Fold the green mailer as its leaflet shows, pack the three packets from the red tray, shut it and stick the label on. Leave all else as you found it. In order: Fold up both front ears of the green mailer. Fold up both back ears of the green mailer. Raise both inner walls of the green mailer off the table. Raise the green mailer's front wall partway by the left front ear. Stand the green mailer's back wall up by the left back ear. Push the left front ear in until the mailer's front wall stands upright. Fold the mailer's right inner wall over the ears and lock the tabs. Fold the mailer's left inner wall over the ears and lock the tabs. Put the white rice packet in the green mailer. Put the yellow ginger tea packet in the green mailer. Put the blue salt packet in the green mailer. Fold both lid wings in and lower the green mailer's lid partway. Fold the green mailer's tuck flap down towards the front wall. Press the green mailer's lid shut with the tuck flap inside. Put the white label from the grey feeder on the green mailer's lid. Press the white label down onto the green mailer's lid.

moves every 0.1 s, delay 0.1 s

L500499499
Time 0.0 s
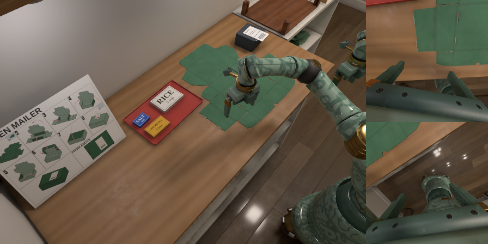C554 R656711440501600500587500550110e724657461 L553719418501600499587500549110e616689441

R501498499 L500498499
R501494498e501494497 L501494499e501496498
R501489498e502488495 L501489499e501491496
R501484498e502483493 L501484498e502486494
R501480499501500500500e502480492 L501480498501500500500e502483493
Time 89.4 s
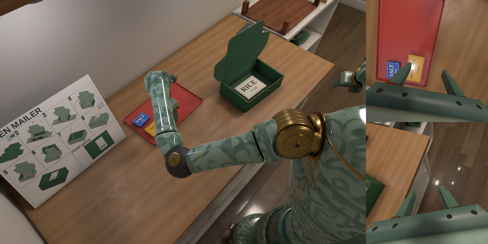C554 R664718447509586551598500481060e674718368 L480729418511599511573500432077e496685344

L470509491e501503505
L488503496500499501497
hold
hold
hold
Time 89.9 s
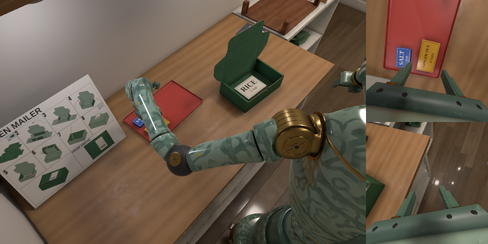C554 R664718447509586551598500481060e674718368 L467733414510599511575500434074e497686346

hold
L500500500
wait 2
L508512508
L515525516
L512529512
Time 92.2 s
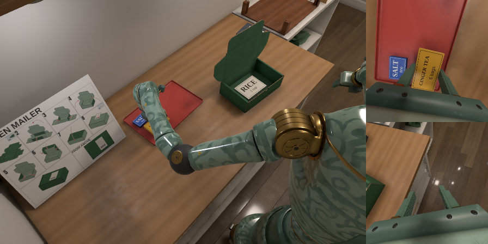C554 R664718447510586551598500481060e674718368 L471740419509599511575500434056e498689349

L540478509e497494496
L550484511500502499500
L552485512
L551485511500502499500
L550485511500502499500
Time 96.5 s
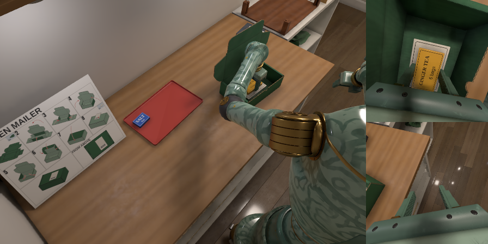C554 R664718447509586551598500481060e674718368 L578744473510599509565500424056e541697403

hold
hold
L500497499
L500488499
L500476499
L500467500
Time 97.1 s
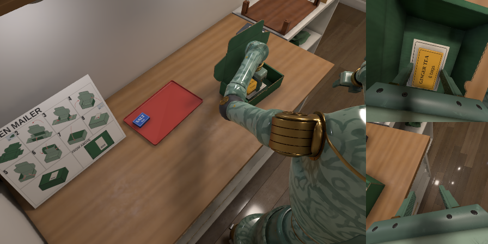C554 R664718447510586551598500481060e674718368 L578742473511599509565500424068e541696404

L500464500
L500462499
L498464496
L488478481500499500500
L479493464500498500500
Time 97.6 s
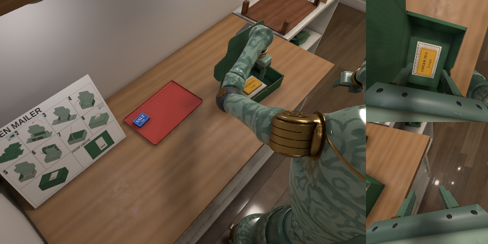C554 R664718447509586551598500481060e674718368 L577723473510599509565500424068e537689407

L471500456499498500500e458504469
L469500457499498499500e459501466
L467501460499498499500e459496464
L464501462498498500500e461491463
L460501466498498500500e464487462
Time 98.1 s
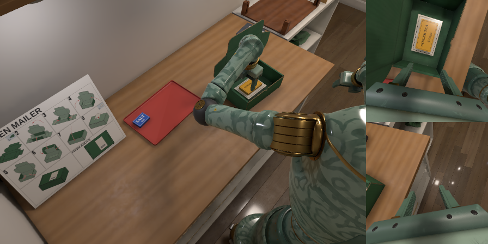C554 R664718447509586551598500481060e674718368 L563721452511599511568501427068e516689391

L457501470499498500500e466484461
L454501476499498500500e469481461
L451500481499498500497e473478463
L450499485499498500500e477474466
L449500488500498500500e482476469
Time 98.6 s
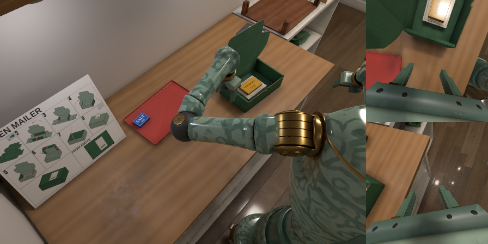C554 R664718447509586551598500481060e674718368 L539721438510599510571500430065e498680370

L449500491500498501500e487481473
L449500491499498501500e493492477
L449500491499498501500e498504480
L449501490500497500500
L449502491
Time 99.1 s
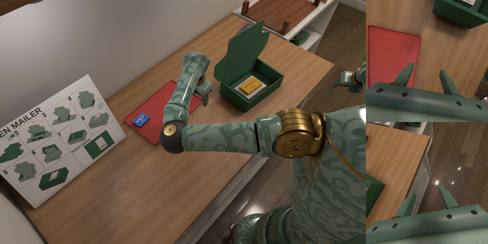C554 R664718447509586551598500481060e675718368 L508721432510599510574500433065e493675354

L449504491499498501500
L450508491499497501500
L449511491500497501500
L450513491500498501500e504510503
L451513491500498501500
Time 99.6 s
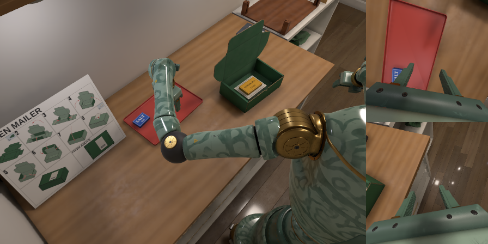C554 R664718447509586551598500481060e675718368 L483724428510599511577499436065e493677352

L451514491500497501500
L450513491
L451513492499498502500
L455512493499497502500
L472507495
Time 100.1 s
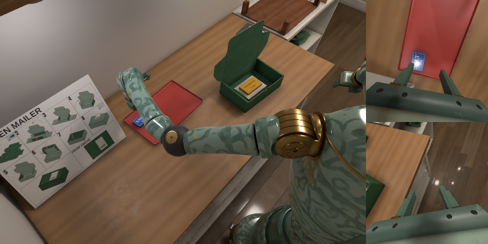C554 R664718447509586551598500481060e674718368 L456731423510599511579499438065e494677359

L490503498
L498501499500500501500
L500500500
hold
hold
hold
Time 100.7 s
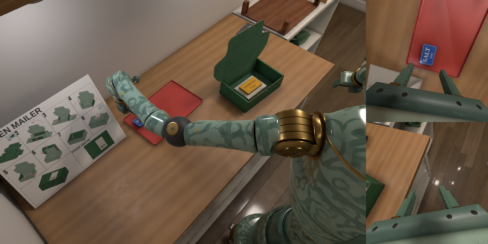C554 R664718447510586551598500481060e674718368 L449733422509599511580500440065e495675364

hold
hold
L501499501
hold
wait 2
L508512511
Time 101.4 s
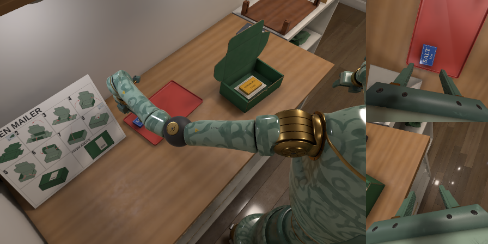C554 R664718447510586551598500481060e674718368 L449733422509599511580500440065e495676365

L515525520
L512529516
L504526506
L501520500
L500514499
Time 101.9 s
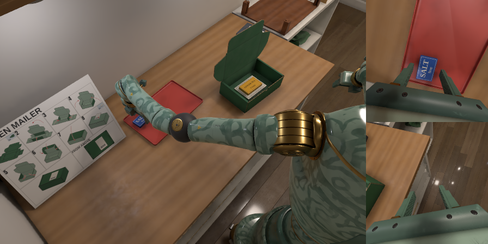C554 R664718447510586551598500481060e674718368 L453746428509599511580499440065e499680371

L500507500
L500502500
hold
hold
L500499500
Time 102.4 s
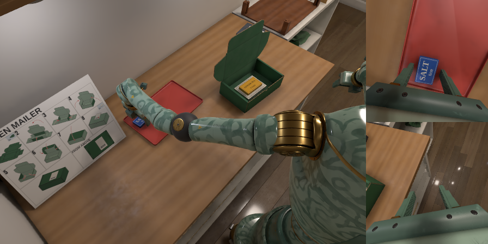C554 R664718447510586551598500481060e674718368 L453749428509599511580500440065e500682373

L500499500500500500460
L500499500500500500460
L500499500500500500460
L500500499500500500490
L500494499500500500490
L500484500500500500490
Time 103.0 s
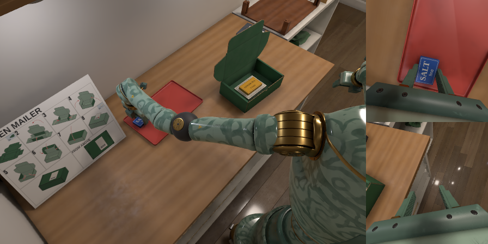C554 R664718447510586551598500481060e674718368 L453749428509599511580500440044e500681373

L500471500
L501461499
L512463501
L533473504500501500500
L549483506500503499500
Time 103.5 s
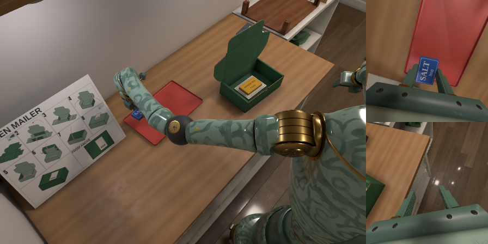C554 R664718447510586551598500481060e674718368 L455734428508599511580500440044e496677366

L555486505
L555486505500502498500e499504486
L554486505500503499500
L554486503500503499500
L555486501500503498500
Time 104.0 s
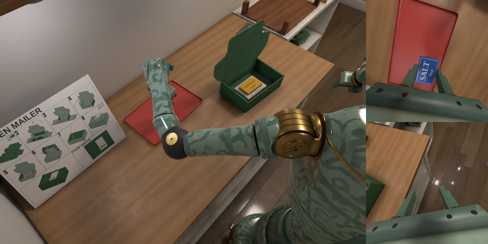C554 R664718447510586551598500481060e674718368 L482725432508599511577501436044e494678355

L555490501
L555495503499502499500e498492507
L555498505500503499500
L555499506500503499500
L555499507500503499500e504498522
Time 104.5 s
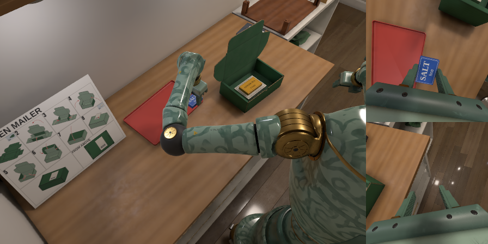C554 R664718447510586551598500481060e674718368 L512721433509599510574500433044e493674357

L555499508e510513525
L555500510501502499500e516522529
L554499513501503499500e521525533
L552499518500503499500e526524538
L550499523500503500500e531521541
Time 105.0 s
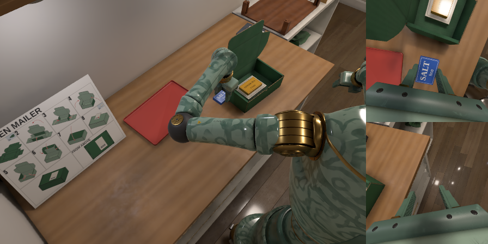C554 R664718447510586551598500481060e674718368 L541721438509599510571500430044e499680372

L547499529e536517542
L544498532501502500500e538513540
L540499536501503499500e540510538
L535499540e542506536
L530499544501502500500e544502533
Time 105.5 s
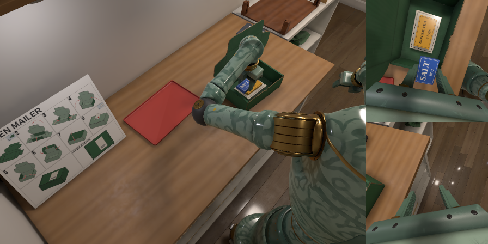C554 R664718447510586551598500481060e674718368 L566721454510599509567499426044e519688395

L525499546e545498531
L517499536501501500500e535497522
L508500518e518498510
L501500505
hold
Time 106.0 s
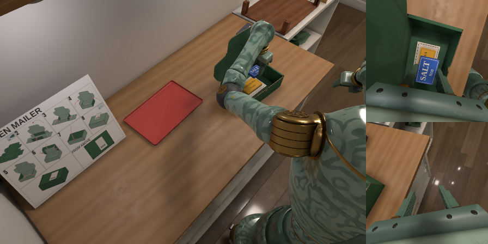C554 R664718448509586551598500481060e674718368 L578721473510599508565499424044e539687409

hold
hold
hold
hold
hold
L499500498
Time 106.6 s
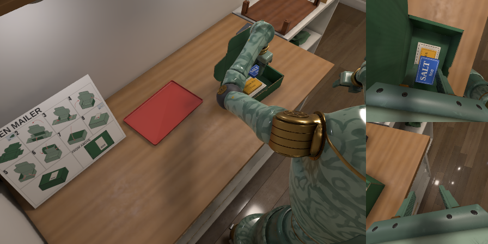C554 R664718447510586551598500481060e674718368 L578721474511599509565500424044e539687408

hold
L500499499
hold
hold
L500515500
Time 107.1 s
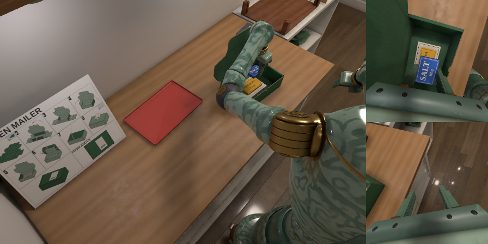C554 R664718447509586551598500481060e674718368 L578721473511599509565500424044e538688408

L500530500
L500535500
L500533500
L500526499
L500516499
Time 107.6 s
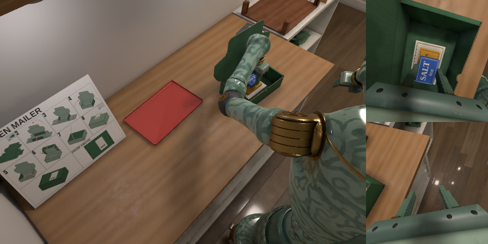C554 R664718447510586551598500481060e674718368 L578737473511599508566499424044e540694405

L500508499
L500504500501500500512
hold
L500500499500500500500
L500499499
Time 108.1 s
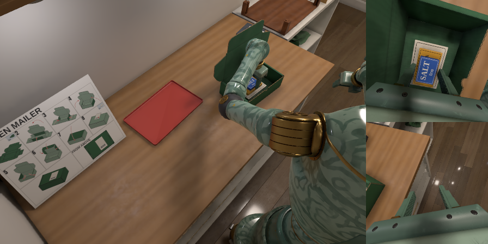C554 R664718447509586551598500481060e674718368 L578740473511599509566500424056e541696404

L500497499
L500487500
L500477500
L500471499
L500470499
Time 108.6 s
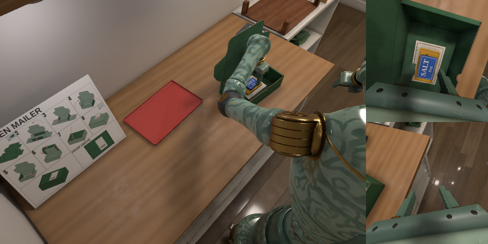C554 R664718447509586551598500481060e674718368 L578734473511599509566500424056e540694405

L500471500
L498473497
L491482483e483497493
L486494469
L500500472
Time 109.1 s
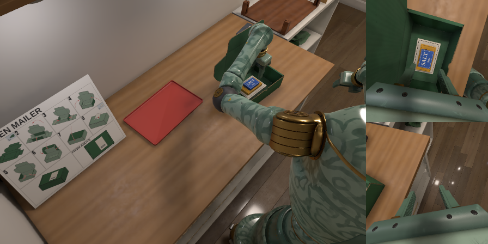C554 R664718448509586551598500481060e674718368 L575721469511599510566500425056e535688406

L521501482499500500503
L537501493
L543500497
L541500488e521504509
L534500479e513505503
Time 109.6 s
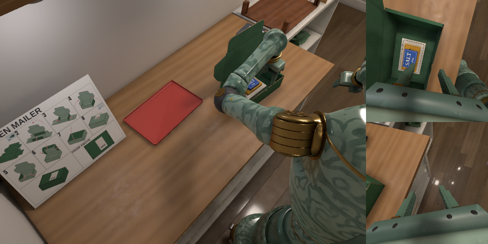C554 R664718447510586551598500481060e675718368 L590721461510599509566500425059e536689406

L520500483e506503500
hold
L501500499
hold
hold
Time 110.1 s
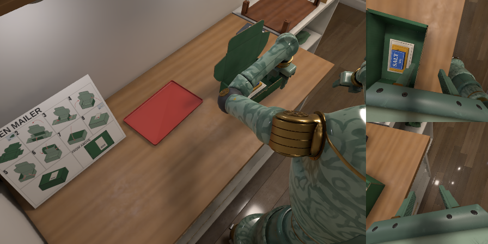C554 R664718447510586551598500481060e675718368 L597721456510599509566500425059e540691407

L500499499
hold
Re510500504
Re517500506
hold
hold
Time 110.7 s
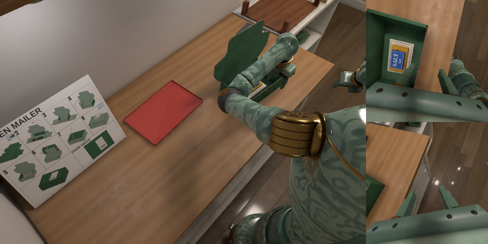C554 R664718447510586551598500481060e678718369 L597721456511599509566500425059e540691407

hold
B500500501
B501496507
B503491517
B504485529
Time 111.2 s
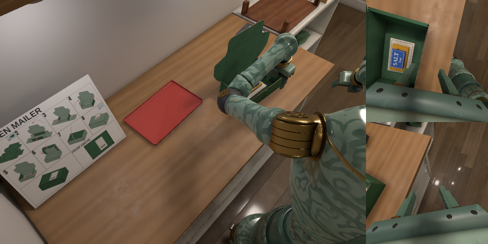C554 R663718448509586551598500483060e679718370 L596721456511599509567500426059e540691406

B506479540
B508475549
B510471557
B511466565
B512463571
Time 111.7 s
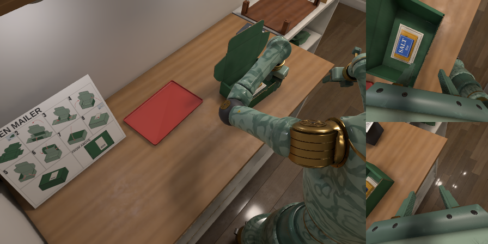C554 R654718456500586552600500500060e683718381 L587721452509599511579500439059e540691394

B513462575
B514461578
B514460578
B513460576
B513462575
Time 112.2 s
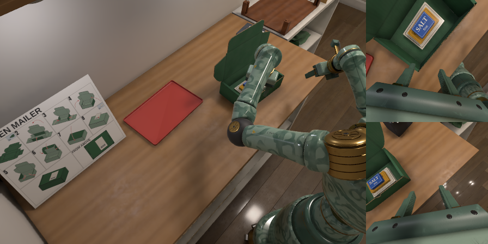C554 R637718466485586549596500529060e687718401 L574721442505599513593500464059e545691374

B512464570
B511467564
B510471557
B508475548
B506480538
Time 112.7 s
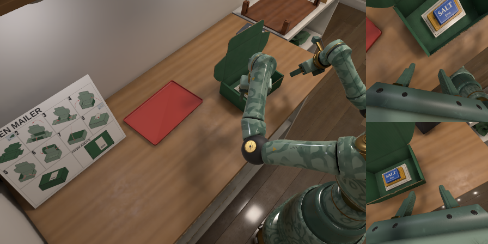C554 R620718469473586544585500553060e684718422 L565721430502599514599500489059e556691355

B504486527
B503491517
hold
hold
hold
